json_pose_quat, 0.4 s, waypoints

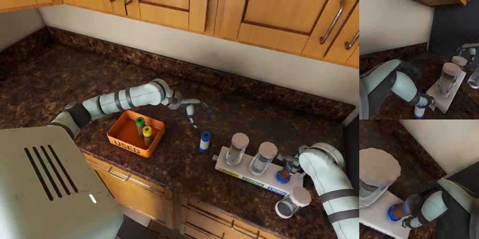R 558 -402 141, -1 0 -100, 99 -11 -1, 66, tips 13 0 104, 18 78 105, 4 78 106. L 552 -67 186, -28 -71 -65, -93 37 0, 56, tips 13 -5 105, 18 -74 105, 4 -73 105. Base. Camera 78 -210 777, 57 29 -77, 46 -89 1
{"right": {"position": [0.558, -0.402, 0.141], "rotation": [0.003, -0.744, -0.668, 0.003], "gripper": 0.066, "thumb": [0.013, 0.000, 0.104], "index": [0.018, 0.078, 0.105], "middle": [0.004, 0.078, 0.106]}, "left": {"position": [0.552, -0.067, 0.186], "rotation": [0.348, 0.511, -0.750, 0.237], "gripper": 0.056, "thumb": [0.013, -0.005, 0.105], "index": [0.018, -0.074, 0.105], "middle": [0.004, -0.073, 0.105]}, "base": [0.000, 0.000, 0.000]}

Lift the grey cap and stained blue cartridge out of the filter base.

{"right": {"position": [0.558, -0.401, 0.141], "rotation": [0.003, -0.747, -0.665, 0.003], "gripper": 0.060, "thumb": [0.013, 0.005, 0.104], "index": [0.017, 0.073, 0.105], "middle": [0.004, 0.074, 0.106]}, "left": {"rotation": [0.348, 0.510, -0.750, 0.236], "middle": [0.004, -0.074, 0.105]}}
